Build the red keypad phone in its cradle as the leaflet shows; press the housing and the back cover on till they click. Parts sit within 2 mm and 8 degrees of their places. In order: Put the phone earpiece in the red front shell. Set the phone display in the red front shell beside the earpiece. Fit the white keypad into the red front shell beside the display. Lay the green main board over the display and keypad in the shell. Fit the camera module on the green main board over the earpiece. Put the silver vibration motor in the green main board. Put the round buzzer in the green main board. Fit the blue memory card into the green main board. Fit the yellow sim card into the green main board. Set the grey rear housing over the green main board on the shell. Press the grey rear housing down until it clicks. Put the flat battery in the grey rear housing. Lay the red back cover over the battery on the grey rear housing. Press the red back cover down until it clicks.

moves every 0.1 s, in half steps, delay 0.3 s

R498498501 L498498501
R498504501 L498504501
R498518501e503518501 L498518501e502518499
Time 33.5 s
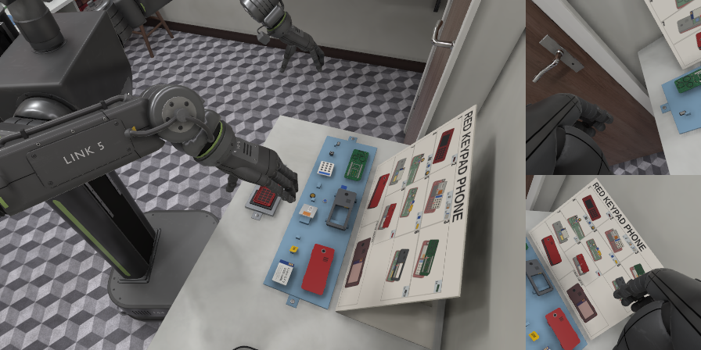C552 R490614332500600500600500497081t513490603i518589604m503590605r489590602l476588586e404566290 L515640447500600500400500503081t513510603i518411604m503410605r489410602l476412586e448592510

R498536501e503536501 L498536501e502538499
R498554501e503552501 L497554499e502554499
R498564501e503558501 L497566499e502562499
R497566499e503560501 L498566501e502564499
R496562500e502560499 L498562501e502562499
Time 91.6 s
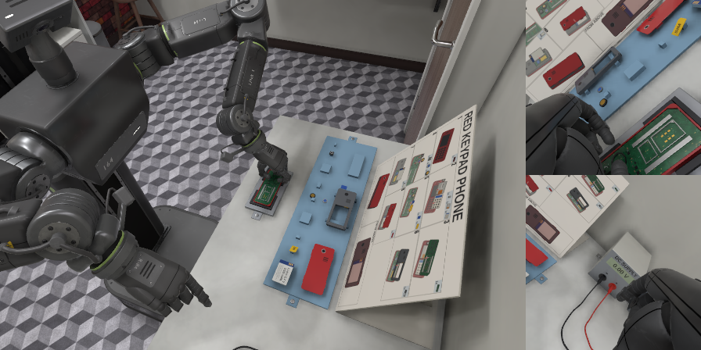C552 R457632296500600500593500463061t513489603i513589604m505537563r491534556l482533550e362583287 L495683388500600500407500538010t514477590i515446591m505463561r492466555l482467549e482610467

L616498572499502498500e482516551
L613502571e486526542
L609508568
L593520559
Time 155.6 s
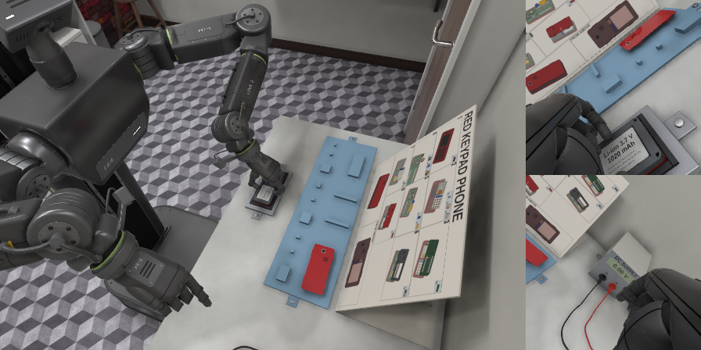C552 R457632296500600500593500463061t513489603i513589604m505537563r491534556l482533550e361583287 L488686380495599490408500540024t513487590i514438591m506463558r492465551l482467547e484620465

Lt500501500m500500501
L498490501t500498500m500500502r500500502l500500501
Lm500500503r500501503
Lm500500503l500500503
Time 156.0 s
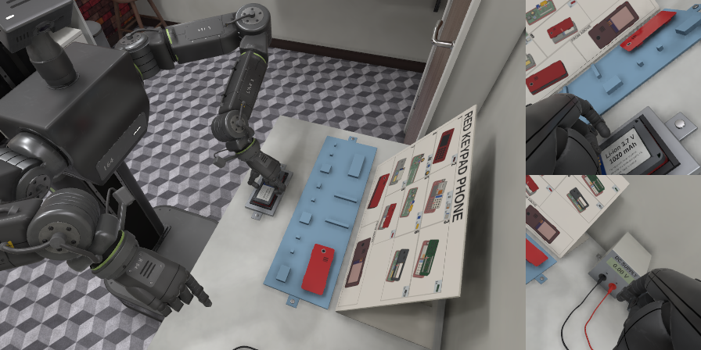C552 R457632296500600500593500463061t513489603i513589604m505537563r491534556l482533550e361583287 L488685380495599490408500540027t513489591i513435591m506463558r492465551l482467547e484620465

Lr500500502
Lm500500502r500500502
L503494494t500505501i499494502
L511488478502500499500t499507503i499493503
L525484454
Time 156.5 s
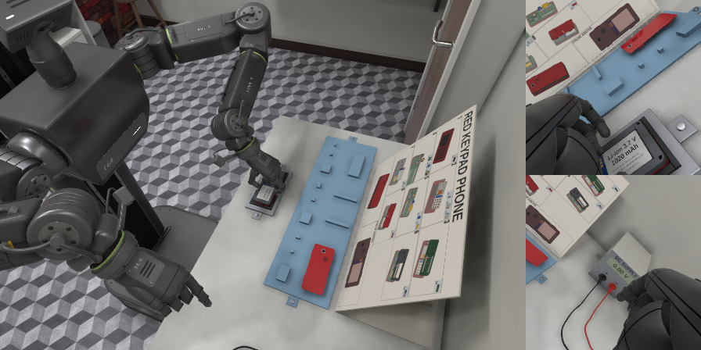C552 R457632296500600500593500463061t513489603i513589604m505537563r491534556l482533550e361583287 L488684380495599490408500540024t513486591i513435591m506463561r492466554l482467549e484619465

L539486429504498498500t500503501e509488425
L549490410505498497500e509488407
L553492396505498497500
L557494390504498495500
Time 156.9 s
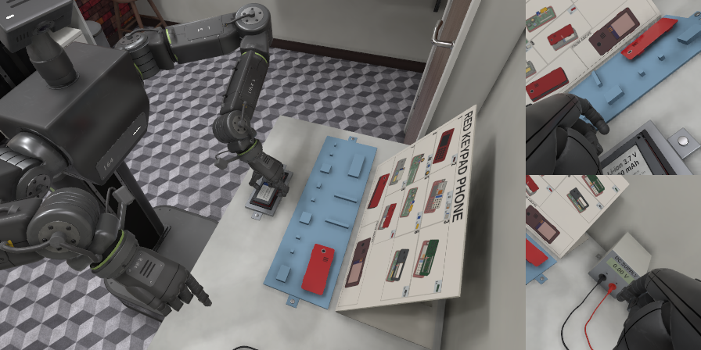C552 R457632296500600500593500463061t513489603i513589604m505537563r491534556l482533550e361583287 L491683376495599491408500540034t512493593i512429594m506463562r492466555l482467550e484618463

L558496389504498495500
L560498388504498495500
L560500388504498495500
L558504389504496495500e469522376
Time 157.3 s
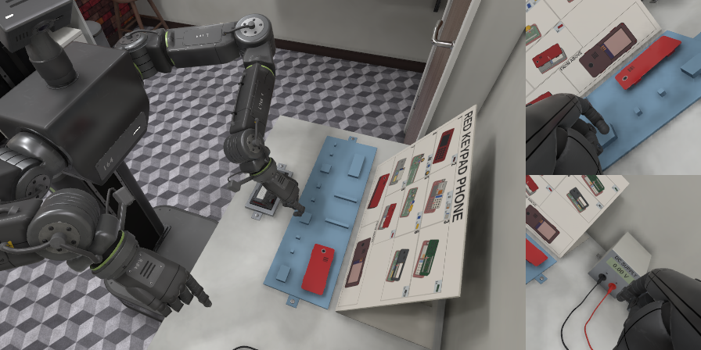C552 R457632296500600500593500463061t513489603i513589604m505537563r491534556l482533550e362583287 L500682359497600494408499539035t513493593i512428594m506463562r492466555l482467550e486617447

L558506389504496495500e458524371
L552514402504498495500e453536380
L543524420e452550399
L530526445503500496500e459554424
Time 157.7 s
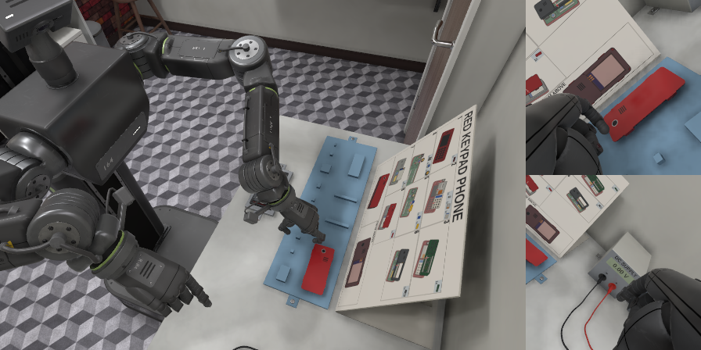C552 R457632296500600500593500463061t513489603i513589604m505537563r491534556l482533550e361583287 L510682341498600498407499537035t513493593i512428594m506463562r492466555l482467550e483620428

hold
hold
L500504500
hold
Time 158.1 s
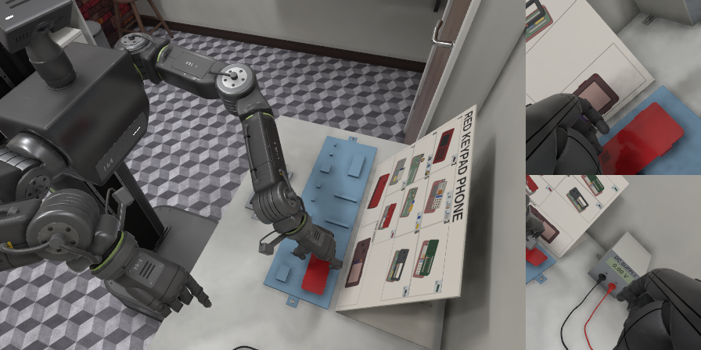C552 R457632296500600500593500463061t513489603i513589604m505537563r491534556l482533550e361583287 L516685328499600500407499537035t513493593i512428594m506463562r492466555l482467550e476626411

hold
L499504503
L499508503499498498500
L499514503e496520500
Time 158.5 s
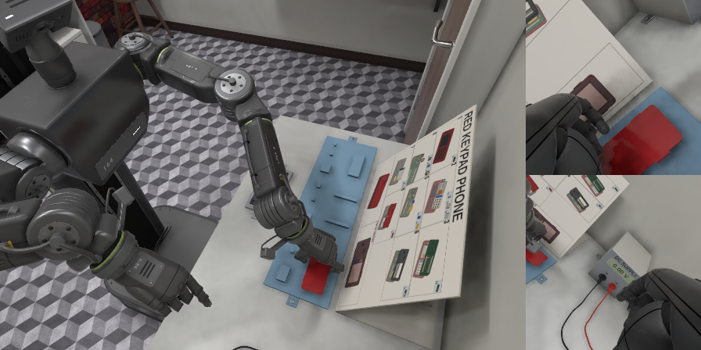C552 R457632296500600500593500463061t513489603i513589604m505537563r491534556l482533550e361583287 L517686328500600500407500537035t513493593i512428594m506463562r492466555l482467550e474629409

L499514503e496524500
L497512504500500500500
hold
hold
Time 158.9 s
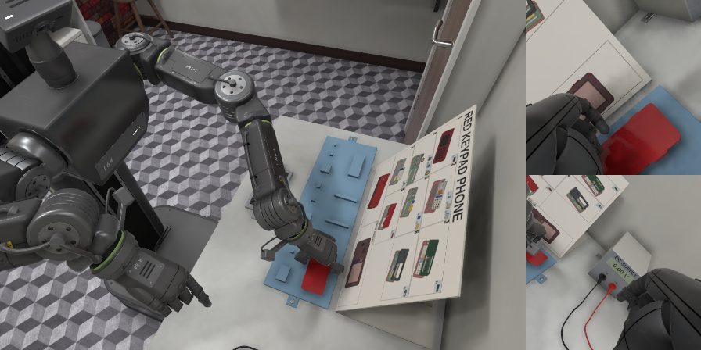C552 R457632296500600500593500463061t513489603i513589604m505537563r491534556l482533550e361583287 L517688327500600500407500536035t513493593i512428594m506463562r492466555l482467550e474630409

hold
hold
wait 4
Lt501494497i501504497
hold
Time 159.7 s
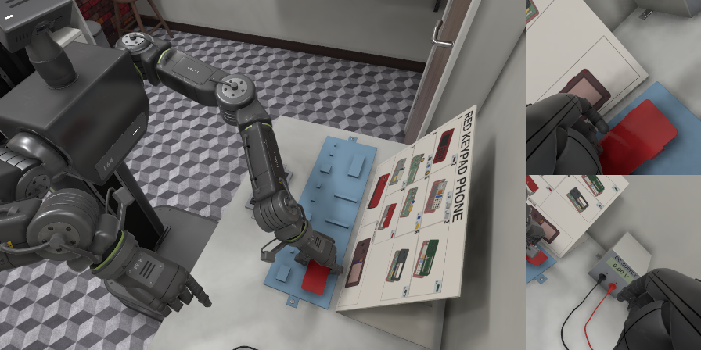C552 R457632296500600500593500463061t513489603i513589604m505537563r491534556l482533550e361583287 L517689328500600500407500536035t513493593i512428594m506463562r492466555l482467550e474632409

Lt500495498i500504498
Li499500500
Lt499498500i500502500m500500498r500500498l501500499
Lt500498500m500500497l501500498
Lr500500497
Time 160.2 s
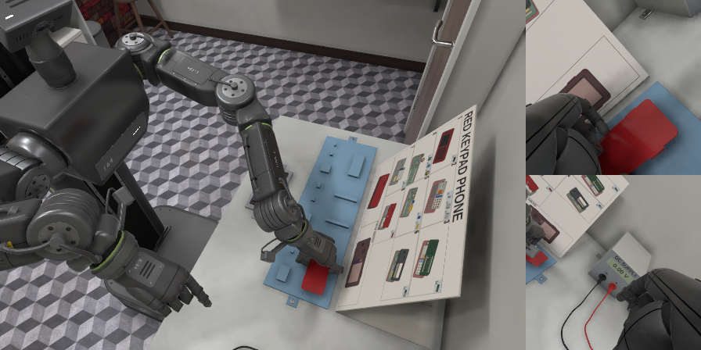C552 R457632296500600500593500463061t513489603i513589604m505537563r491534556l482533550e361583287 L517689328500600500407500536028t513488591i513431592m506463562r492466555l482467550e474632409

Lm500500497l500500498
L497498504t500497500i500503499
Lr500499499
Lr500499499
L499498503
L499496503
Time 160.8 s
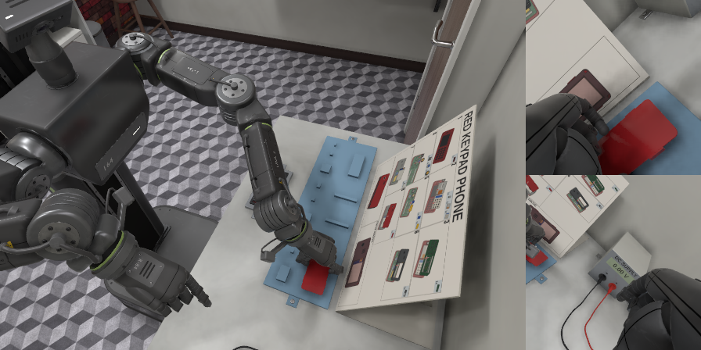C552 R457632296500600500593500463061t513489603i513589604m505537563r491534556l482533550e361583287 L517689328500600500407500536027t513487591i513432591m506463558r492466552l482467547e474632409

L497484504
L496472509
L485464531e523488542
L474464557e537486569
L461470587500502500500e547482600
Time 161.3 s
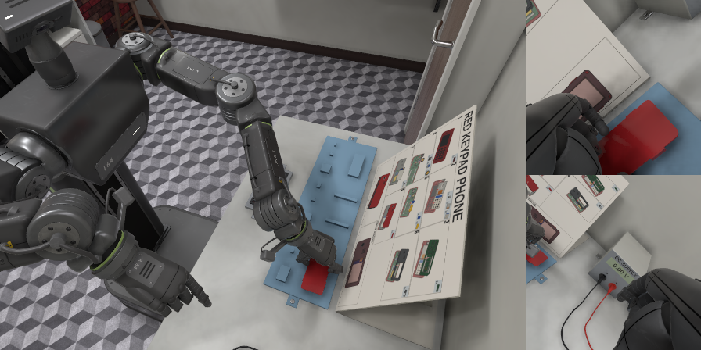C552 R457632296500600500593500463061t513489603i513589604m505537563r491534556l482533550e361583287 L517688328500600500407500536026t513487591i513433591m506463558r492465551l482467547e474632409

L450478606e546478614
L445488618499502503500e541460619
L443492622499502503500e529444612
L440498625e519436608
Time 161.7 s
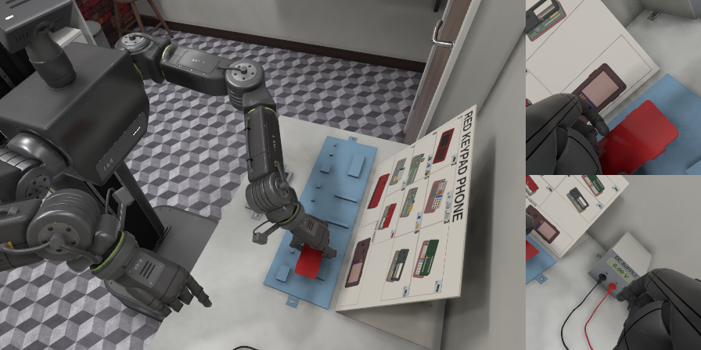C552 R457632296500600500593500463061t513489603i513589604m505537563r491534556l482533550e361583287 L513683336501600500407501536026t513487591i513433591m506463558r492465551l482467547e479629418

L440500625501502502500e511444605
L440500625e505456606
L442502624502502504500t501497499l500499499e498454601
L444504619502502504500e493464597
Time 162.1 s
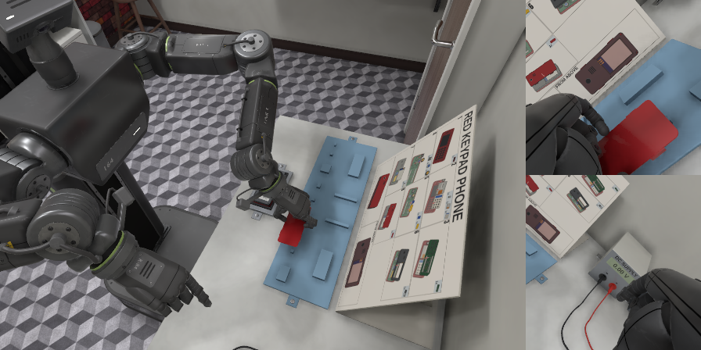C552 R457632296500600500593500463061t513489603i513589604m505537563r491534556l482533550e361583287 L504682355501600499407501537026t513487591i513433591m506463558r492465551l482467547e485622437

L448504610e490476592
L455506590e491492580
L466508571501502502500e491500564
L478508544
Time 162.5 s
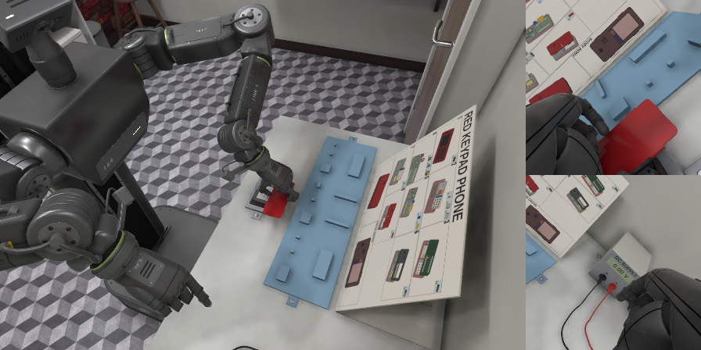C552 R457632296500600500593500463061t513489603i513589604m505537563r491534556l482533550e361583287 L495682374500600498408501538026t514486590i513432591m506463558r492465551l482466546e485614453

hold
hold
L497500504
hold
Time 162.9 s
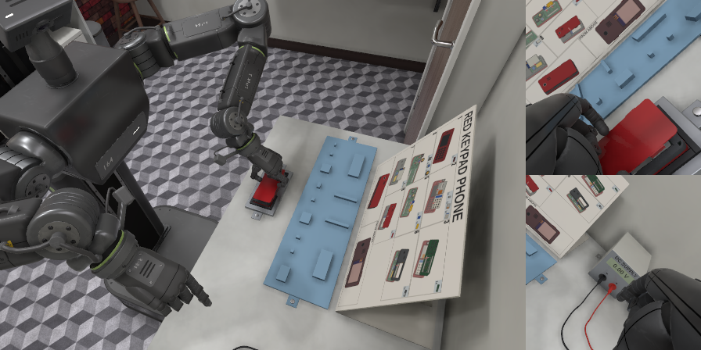C552 R457632296500600500593500463061t513489603i513589604m505537563r491534556l482533550e361583287 L490683385500600499408501539026t514486590i513432591m506463558r492465551l482466546e484614464

hold
L499504503502502499500
L499510503501504497500
L499512503
L499512503
hold
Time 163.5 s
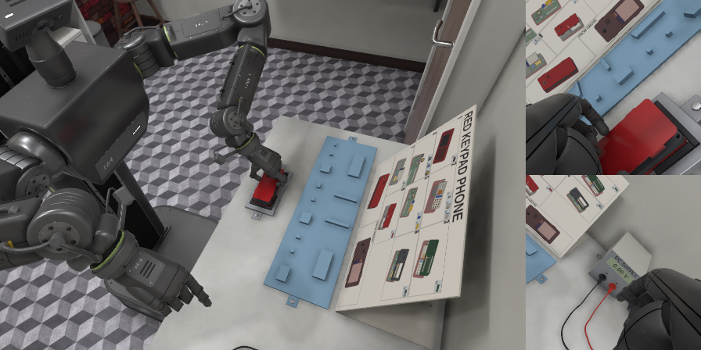C552 R457632296500600500593500463061t513489603i513589604m505537563r491534556l482533550e362583287 L490684385500600499408500540026t514486590i513432591m506463558r492465551l482466546e484614465

hold
hold
L498500501
hold
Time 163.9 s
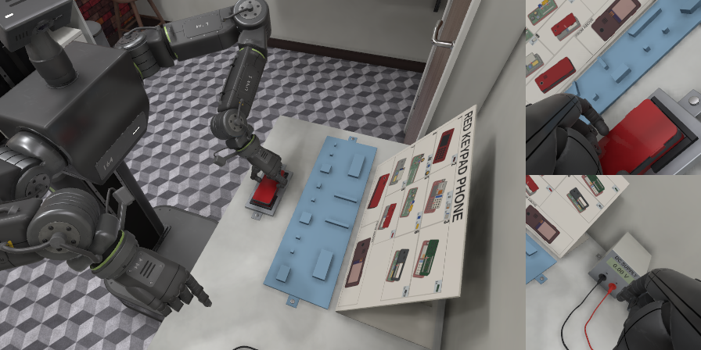C552 R457632296500600500593500463061t513489603i513589604m505537563r491534556l482533550e362583287 L490686386501600499409501541026t514486590i513432591m506463558r492465551l482466546e484615465

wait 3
L498500501
hold
hold
Lt499499500i500501500
Lt500501500i500501500
Lt499501500i500499500
Lt499502500i500498501
L498500501t500503500i500497502
Lt501503502i500496504
Lt502504502i500496504
Lt501504503i500498502m500500501r500500501l500500501
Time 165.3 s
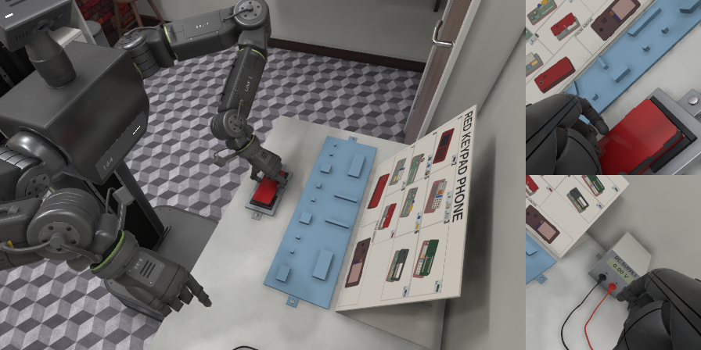C552 R457632296500600500593500463061t513489603i513589604m505537563r491534556l482533550e362583287 L490686385501600499409501541028t513487590i513430592m506463558r492465551l482466546e484615465

Lt499503502i500501500m500500503r500500502
Li500501499m500500503r500501502l500500501
Lm500500503r500501502l500500501
Lr500500502l500500501
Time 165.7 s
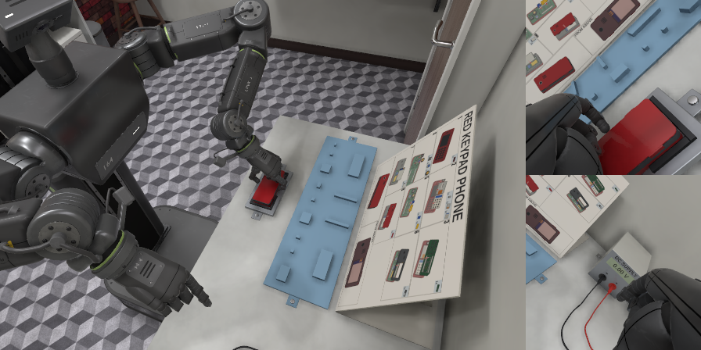C552 R457632296500600500593500463061t513489603i513589604m505537563r491534556l482533550e362583287 L490686385501600499409501541035t514492593i513426596m506463558r492465552l482466546e484615465

Lt500501500r500500502l500501503
hold
L498496501
L498488501
L500476500
L503464501
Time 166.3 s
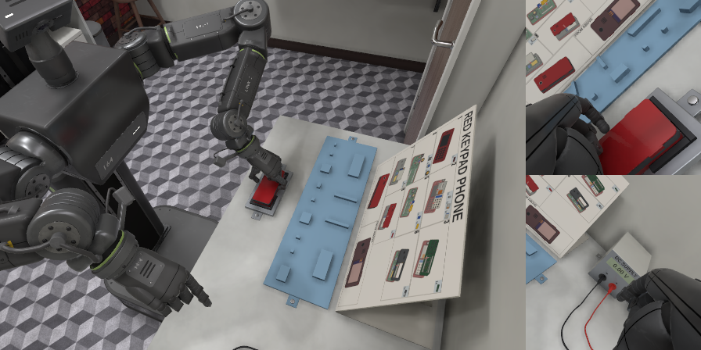C552 R457632296500600500593500463061t513489603i513589604m505537563r491534556l482533550e362583287 L490686385501600499409501541036t513494594i513427595m506463562r492466555l482467550e484615465

L503464501501502502500
L503472501
hold
hold
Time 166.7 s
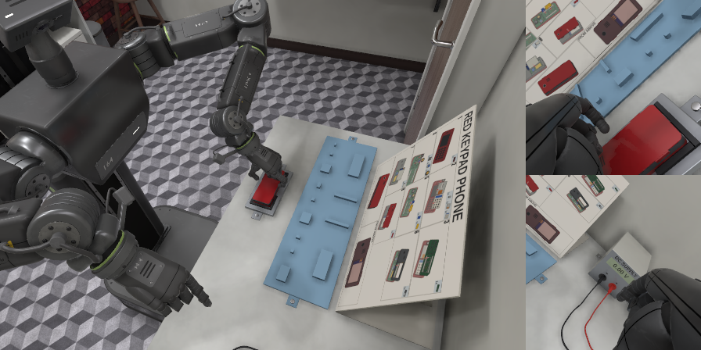C552 R457632296500600500593500463061t513489603i513589604m505537563r491534556l482533550e362583287 L490682385501600499409501541036t513494594i513427595m506463562r492466555l482467550e484614465

L498498501
hold
hold
Lt508494503i500493502m499500506r500500501
Lt531479502i502476501m498491527r499501513l501501505
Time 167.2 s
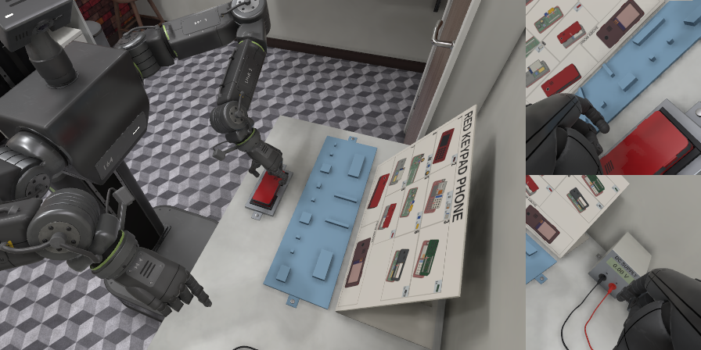C552 R457632296500600500593500463061t513489603i513589604m505537563r491534556l482533550e362583287 L490680385500600500409500542036t513494594i513427595m506463562r492466555l482467550e483612466

Lt544459492i504465495m498455542r497479540l498494524
Lt536445477i507464486m499419523r494436539l489464536
Lt508441467i507478487m500420494r495418513l481437519
Lt490457473i506490492r496435485l487441498
Lt485477486i503497496m500491493r499477488l496473491
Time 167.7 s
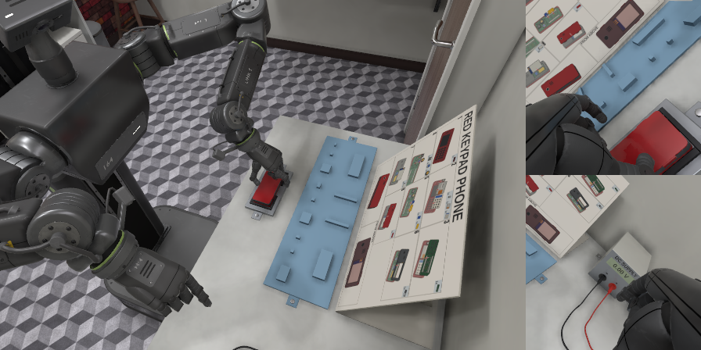C552 R457632296500600500593500463061t513489603i513589604m505537563r491534556l482533550e362583287 L490680385500600500409500542034t534482598i514410597m504460582r491468565l483468554e483612466

Lt491495499i498507507m500507505r500495496l500491493
Lt495510508i492532522m500536516r501516509l501504502
Lt491524511i492559524m500572500r503557510l505532509
Lt482534507i496563513m502575470r505578481l513560493
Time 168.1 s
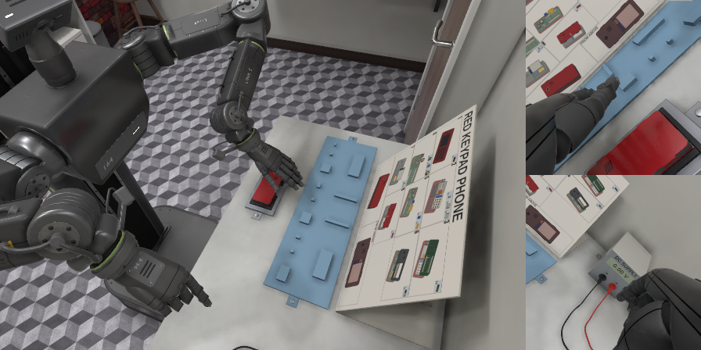C552 R457632296500600500593500463061t513489603i513589604m505537563r491534556l482533550e362583287 L490680385500600500409500542025t552415563i522381583m503374590r485383587l466404578e483612466

Lt474536497i500547501m502547461r505559461l513554471
Lt480526495m502514474r503524462l516525465
Lt489514496
Lt496504498i500504499m500501495r500500493
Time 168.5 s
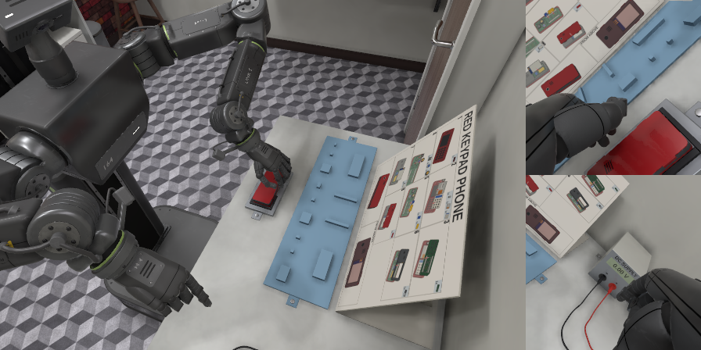C552 R457632296500600500593500463061t513489603i513589604m505537563r491534556l482533550e362583287 L490680385500600500409500542000t542430573i514424607m503435601r487425600l468426587e483612466

L499500503t498501499i500501500m500500496l500500498
L498506501t499501499i500502499
L498514501
L498522501t499501499i500501500e502506492
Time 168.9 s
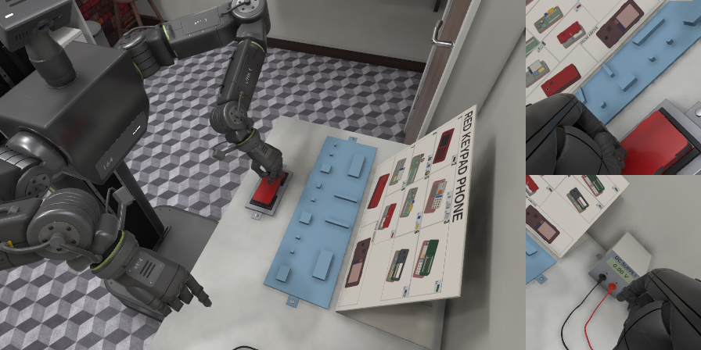C552 R457632296500600500593500463061t513489603i513589604m505537563r491534556l482533550e362583287 L490680385500600500409500542000t520461569i514458605m505464566r492467557l481468551e483612466

L499524503
L499524503t499500500
L497526504
L497532504i500498501
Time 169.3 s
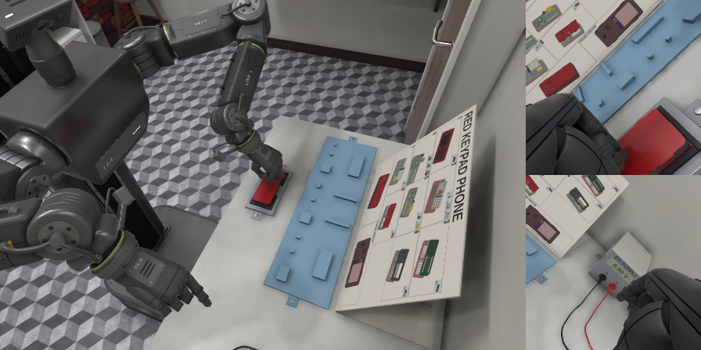C552 R457632296500600500593500463061t513489603i513589604m505537563r491534556l482533550e362583287 L490682385500600500409500542000t519463567i515461604m505463563r491466556l481468550e483613466

L497536504
hold
L495532503
L493524504
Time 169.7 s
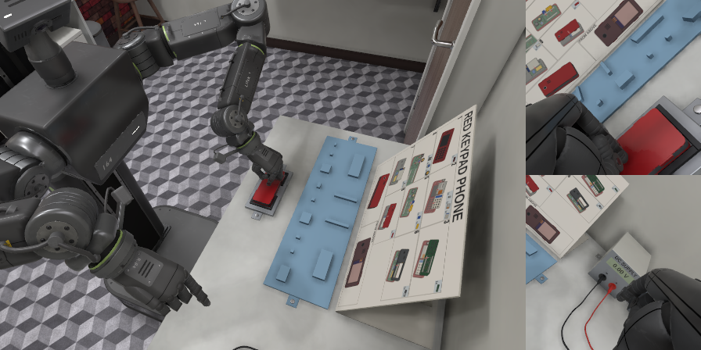C552 R457632296500600500593500463061t513489603i513589604m505537563r491534556l482533550e362583287 L490683385501600499409501542000t518463567i515463604m505463563r491466556l481468550e483613465

L493512504i499495502
L493496504i499494502
L493482504i499494502
L495480503i499494502
hold
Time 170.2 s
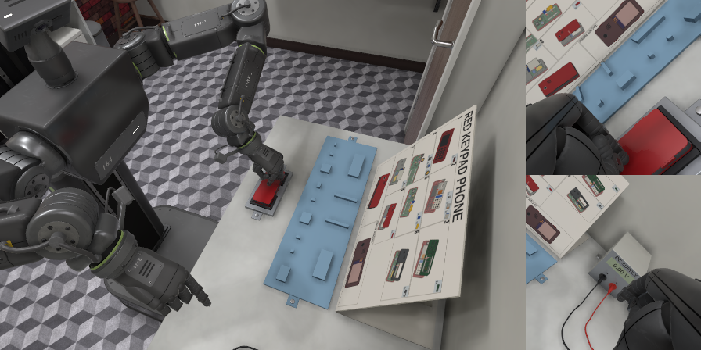C552 R457632296500600500593500463061t513489603i513589604m505537563r491534556l482533550e362583287 L491683385501600499409501542000t518463567i515464603m505463563r491466556l481468550e483613465

L497488504i500499500
Li500502499
hold
Li500502500
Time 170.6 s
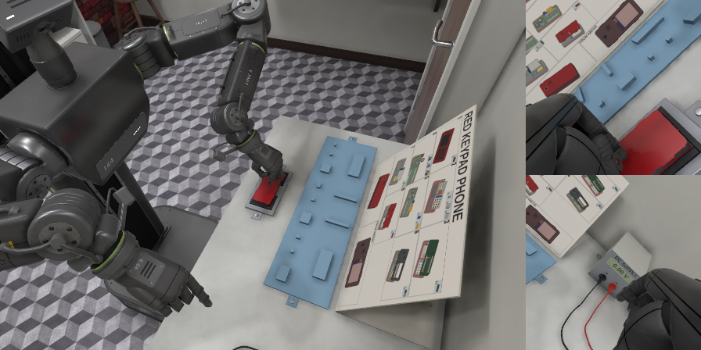C552 R457632296500600500593500463061t513489603i513589604m505537563r491534556l482533550e361583287 L490681385500600500409500542000t518463567i514458605m505463563r491466556l481468550e483612466

L498500501i500502500
L498494501i500501500
L498470501i500499500
L499438503e489460506
